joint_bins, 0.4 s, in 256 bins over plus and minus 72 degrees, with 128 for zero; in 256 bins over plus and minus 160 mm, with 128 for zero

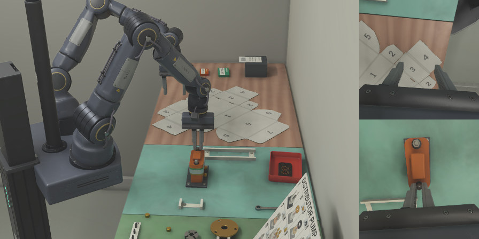R joints -13 29 -22 111 -20 45 132, 413 -265 964, -6 -7 -100, -84 54 1, 11. L joints -10 42 22 86 -35 69 -80, 490 42 1043, 0 0 -100, -82 57 0, 65. Torso joints 579. Base. Camera -436 -1711 1911, 42 79 -45, 87 -49 -3

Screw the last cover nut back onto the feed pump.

122 130 120 128 134 127 155 0 128 128 128 128 128 128 128 151 128 128 128 128
